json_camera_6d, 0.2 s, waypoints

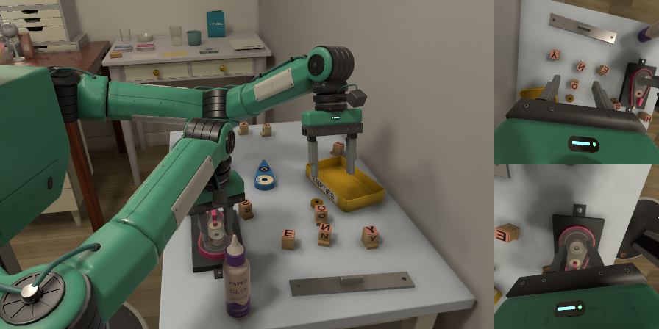R -61 136 770, 2 86 50, -92 22 -33, 39. L 174 11 777, 6 98 18, -99 8 -11, 64. Base. Camera 560, -2 -86 -51
{"right": {"position": [-0.061, 0.136, 0.770], "rotation": [0.398, 0.453, -0.798, -0.917, 0.219, -0.333], "gripper": 0.039}, "left": {"position": [0.174, 0.011, 0.777], "rotation": [0.128, 0.166, -0.978, -0.990, 0.085, -0.115], "gripper": 0.064}, "base": [0.000, 0.000, 0.000]}

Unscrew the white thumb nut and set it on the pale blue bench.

{"right": {"position": [-0.061, 0.140, 0.772], "rotation": [0.397, 0.454, -0.798, -0.918, 0.220, -0.331], "gripper": 0.039}, "left": {"position": [0.174, 0.011, 0.777], "rotation": [0.128, 0.166, -0.978, -0.990, 0.085, -0.115], "gripper": 0.064}, "base": [0.000, 0.000, 0.000]}
